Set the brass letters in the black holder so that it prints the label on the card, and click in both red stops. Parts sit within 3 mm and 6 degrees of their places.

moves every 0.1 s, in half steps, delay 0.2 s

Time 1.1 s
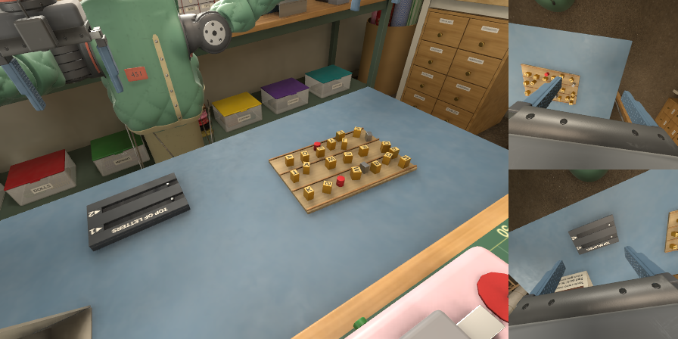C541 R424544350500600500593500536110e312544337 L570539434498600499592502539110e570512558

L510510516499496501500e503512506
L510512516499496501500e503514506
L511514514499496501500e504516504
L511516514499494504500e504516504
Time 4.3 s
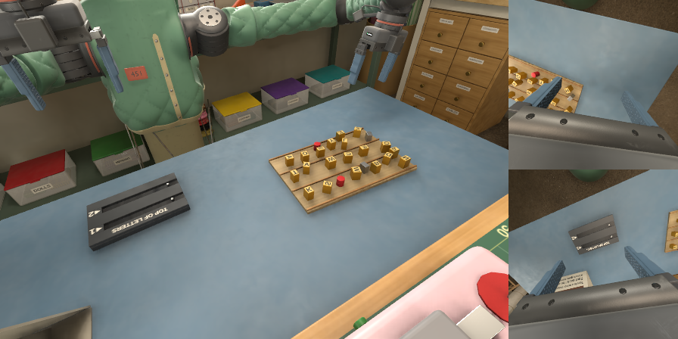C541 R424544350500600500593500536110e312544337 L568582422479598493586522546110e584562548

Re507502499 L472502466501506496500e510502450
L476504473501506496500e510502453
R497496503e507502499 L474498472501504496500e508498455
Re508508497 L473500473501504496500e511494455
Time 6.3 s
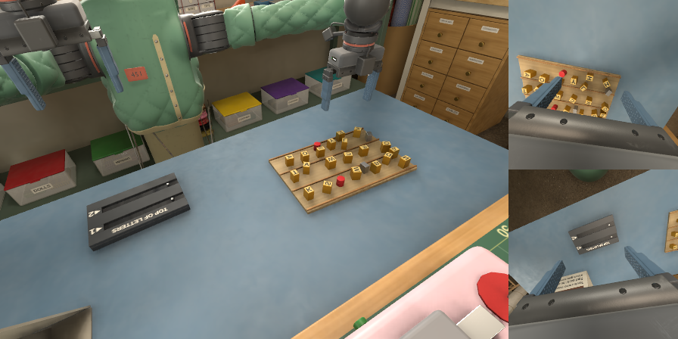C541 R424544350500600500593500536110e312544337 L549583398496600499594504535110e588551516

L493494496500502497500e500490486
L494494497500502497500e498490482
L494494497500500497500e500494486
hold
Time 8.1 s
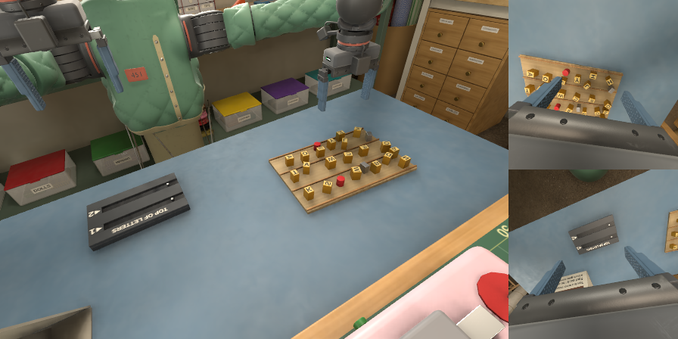C541 R424544350500600500593500536110e312544337 L547582396499600500594501535110e588548514

R490498499e493498501 L496502501
R477496494e472484509 L496504501500500500460
R450496485e436460524 L499506501500500500460
R423496475e403442542 L499508501500500500462
R401496467e380432559 L496514501
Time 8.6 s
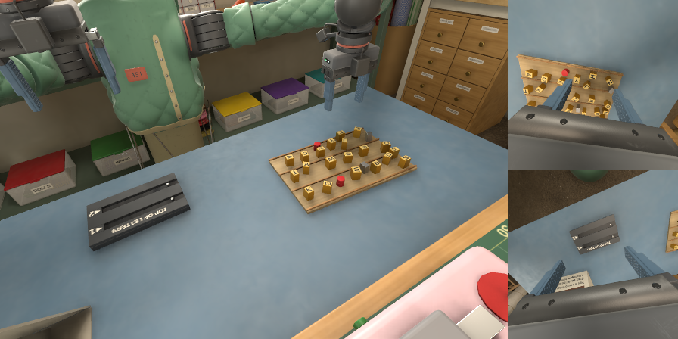C541 R421544349500600500593500536110e304539340 L547583396500600500594500535053e588549514

R389496461e380432570 L496520501
R388496460e396464563 L499526501
R388496460e410506549 L500530500
R391498460e424532537 L500528500
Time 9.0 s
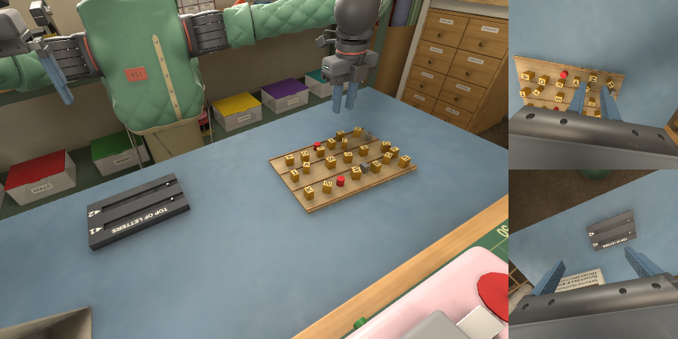C541 R400544341500600500593500536110e277526355 L547587397500600500594500535026e588550515

R387498458e425538539 L499526501
R387498461e432532540 L499520501
R388496462e437530541 L499516501
R399498465e448530536 L496514501
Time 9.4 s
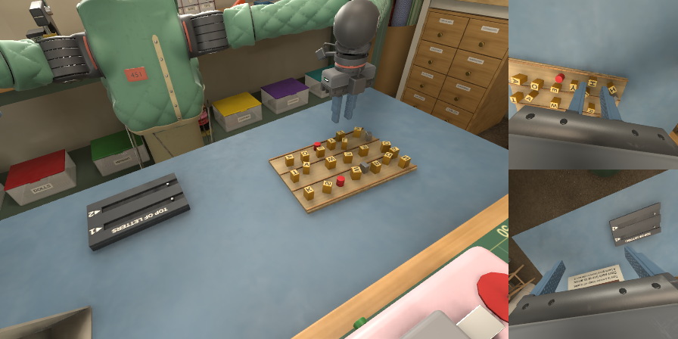C541 R375544331500600500593500536110e259532365 L547594396500600500594500535026e588552515

R416498471e461524529 L497514500
R442498479 L500508500
R466498489
R483496497 L500500503
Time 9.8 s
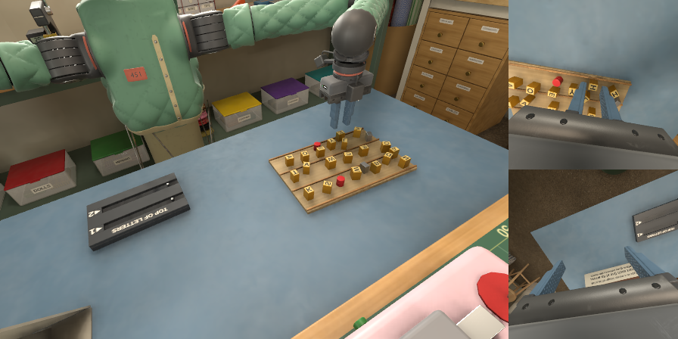C541 R357544324500600500593500536110e250537371 L547597396500600500594500535026e588552515

R493496501
hold
R499498501
hold
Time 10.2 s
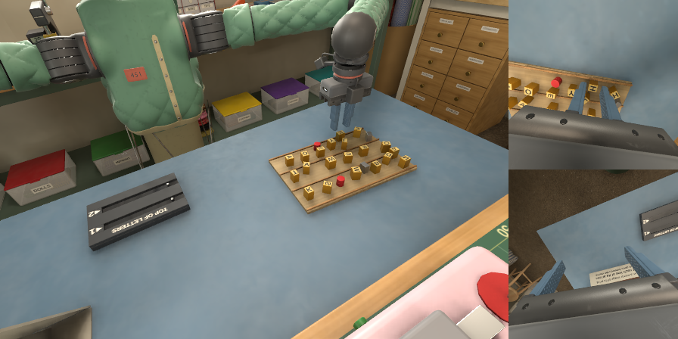C541 R352544322500600500593500536110e247538373 L547598396500600500594500535026e588553515

hold
hold
hold
R500496503
R499494504 L501498501
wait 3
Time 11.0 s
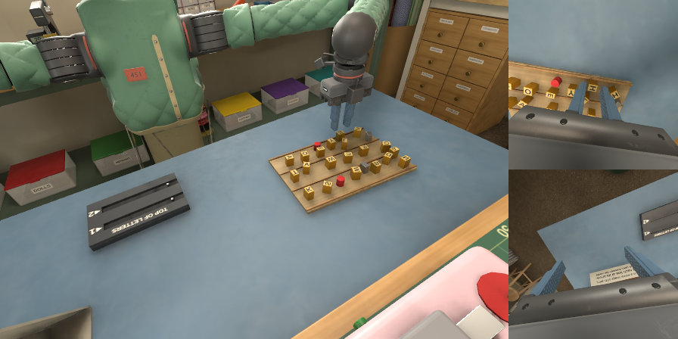C541 R352544323500600500593500536110e247538373 L547598396500600500594500535026e588553515

L499500501
L500506500
L501514501
L501518501
L499520501
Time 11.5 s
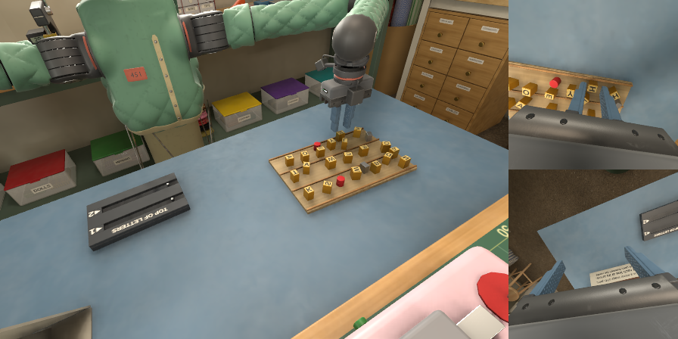C541 R352544322500600500593500536110e247538373 L547600396500600500594500535026e588553515

L499518501
L499512501
L499504501500500500484
hold
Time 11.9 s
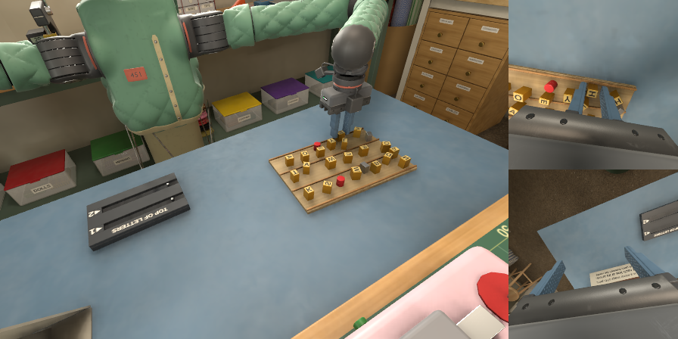C541 R352544322500600500593500536110e247538373 L547605396500600500594500535026e589555516

hold
hold
hold
L499486501500500500493
L499472501
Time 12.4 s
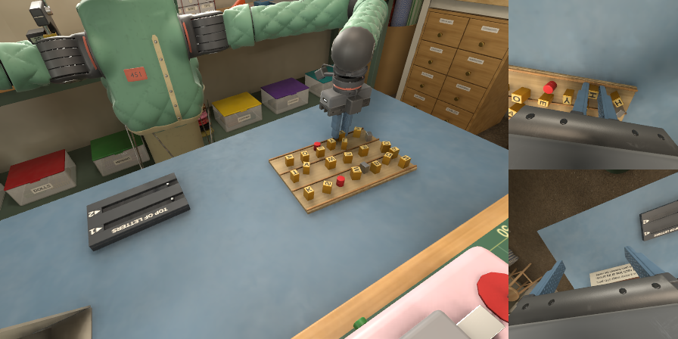C541 R352544322500600500593500536110e247538373 L547605396500600500594500535017e589555516

L499460501
L496452501500502500500
L480458494500506500500e498478476
L459468487500512500500e497476458
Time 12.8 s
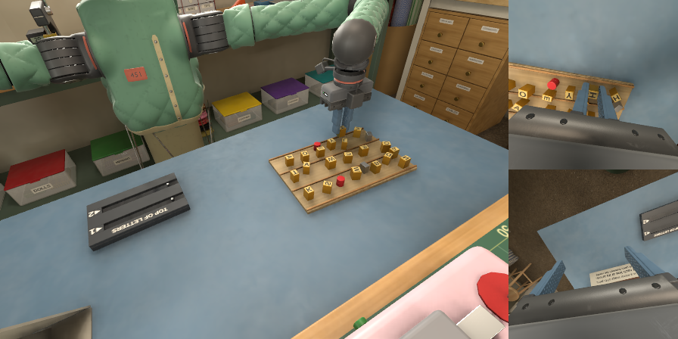C541 R352544322500600500593500536110e247538373 L547600396500600500594500535017e588554515

L429480475500520500500
L401492464500528500500
L384498458500534500500
L378498458500536500500e485480393
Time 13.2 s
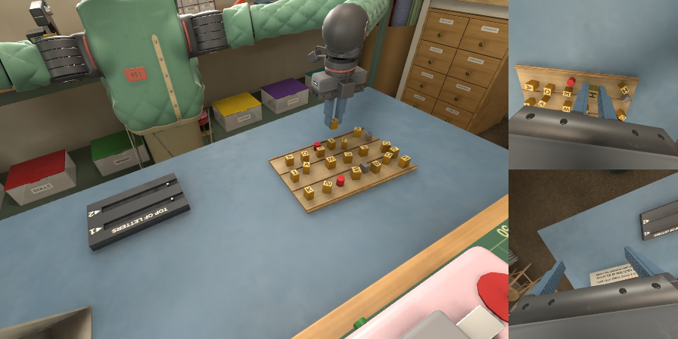C541 R352544323500600500593500536110e247538373 L536593392500600500597500523017e588549503

L378496458499536501500e477476387
L378496458499536501500e473478386
L381498458500536500500
L381498458500536500500
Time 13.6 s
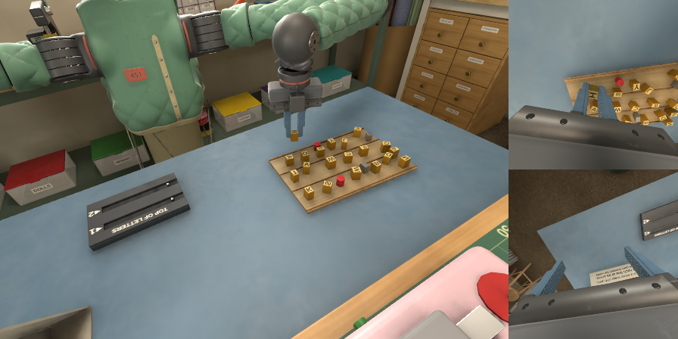C541 R352544322500600500593500536110e247538373 L509593381500600500600500495017e583543480

L380498457499536501500e451490379
L380496457499536501500e446488382
L378496458499536501500e437488382
L382496460499536501500e431492387
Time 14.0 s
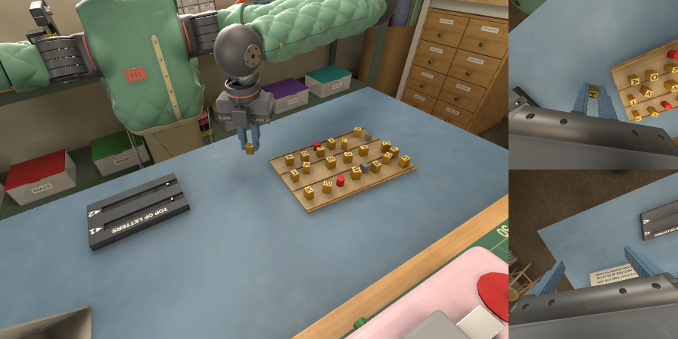C541 R351544322500600500593500536110e247538373 L483593371501600500595500468017e573540453

L382496460499536501500e426496390
L382498460499536501500e419500392
L380498457499536501500e412502393
L380498457500536500500e408506397
